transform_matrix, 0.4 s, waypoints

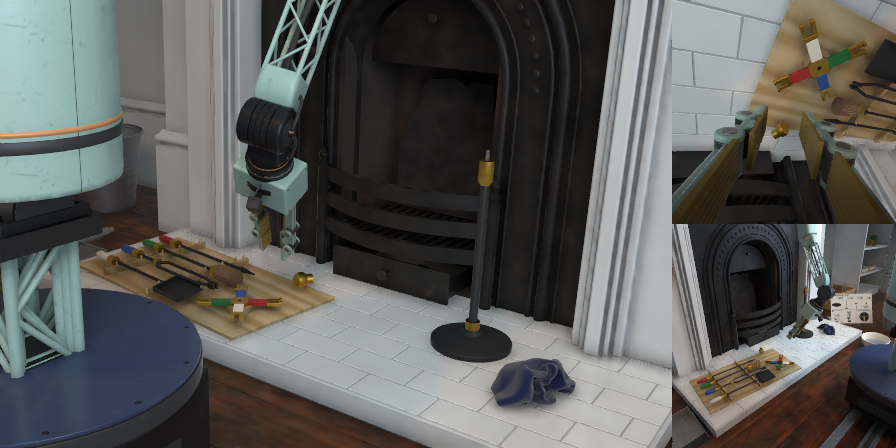R 640 65 244, 46 30 -83, -16 95 26, 42. Base. Camera -619 -953 794, 79 54 -30, 58 -82 3
matrix: -0.873 -0.160 0.460 0.640 -0.014 0.952 0.304 0.065 -0.487 0.259 -0.834 0.244; gripper: 0.042
base: 0.000 0.000 0.000

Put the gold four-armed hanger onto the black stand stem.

matrix: -0.637 -0.542 0.548 0.603 -0.353 0.837 0.418 0.117 -0.685 0.073 -0.725 0.184
